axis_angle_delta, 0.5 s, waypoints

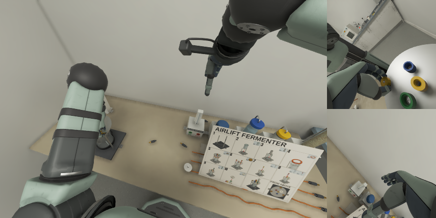R 457 -23 512, 0 0 -100, 100 0 0, 81, tips 13 -10 103, 18 89 104, 3 90 105, -11 90 102. L 357 414 195, 0 0 -100, 92 39 0, 16, tips 12 -25 104, 20 -55 105, 5 -53 104, -8 -36 48. Base. Camera 132 24 717, 65 19 -73, 28 -96 0

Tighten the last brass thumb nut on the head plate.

right position: -0.1 0.0 0.0
left position: 0.0 0.0 0.2; rotation: 0.00 0.01 -1.00 22.9; gripper: 1.6; thumb: 0.0 0.0 0.0; index: 0.0 0.0 0.0; middle: 0.0 -0.1 0.0; ring: 0.0 0.0 0.0
base: 0.0 0.0 0.0
